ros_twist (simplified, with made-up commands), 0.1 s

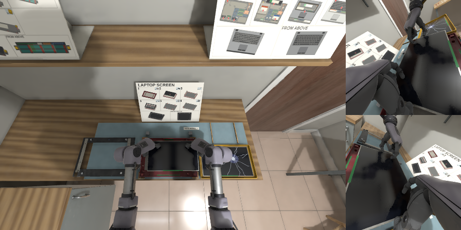R 386 -128 68, 0 9 -100, 63 77 7, 39, tips 15 9 116, 24 83 117, 5 43 74, -11 40 66, -27 38 59. L 386 130 69, 0 -9 -100, -63 77 -7, 39, tips 15 -9 116, 24 -83 117, 5 -43 74, -11 -40 66, -27 -38 59. Base. Head 0 64. Camera 222 1 917, 43 0 -90, 0 -100 0

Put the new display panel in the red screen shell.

right_twist: {linear: {x: 0.000, y: 0.000, z: 0.000}, angular: {x: 0.00, y: 0.00, z: 0.00}}
right_gripper: {position: 0.024}
right_thumb: {thumb_x: 0.000, thumb_y: 0.000, thumb_z: 0.000}
right_index: {index_x: 0.000, index_y: 0.000, index_z: 0.000}
right_middle: {middle_x: 0.000, middle_y: 0.000, middle_z: 0.000}
right_ring: {ring_x: 0.000, ring_y: 0.000, ring_z: 0.000}
right_little: {little_x: 0.000, little_y: 0.000, little_z: 0.000}
left_twist: {linear: {x: 0.000, y: 0.000, z: 0.000}, angular: {x: 0.00, y: 0.00, z: 0.00}}
left_gripper: {position: 0.024}
left_thumb: {thumb_x: 0.000, thumb_y: 0.000, thumb_z: 0.000}
left_index: {index_x: 0.000, index_y: 0.000, index_z: 0.000}
left_middle: {middle_x: 0.000, middle_y: 0.000, middle_z: 0.000}
left_ring: {ring_x: 0.000, ring_y: 0.000, ring_z: 0.000}
left_little: {little_x: 0.000, little_y: 0.000, little_z: 0.000}
cmd_vel: {linear: {x: 0.011, y: 0.100}, angular: {z: 0.00}}
head: {pan: 0.00, tilt: 0.00}
